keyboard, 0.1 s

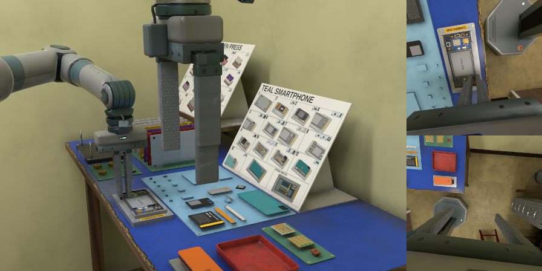R -23 167 548, 0 100 0, 35 0 -94, 128. L -218 451 1161, 0 100 0, -91 0 -42, 11. Base. Camera 1285, 0 25 97, 100 2 0

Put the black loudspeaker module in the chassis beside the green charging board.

L> d16 r6 w4 q2
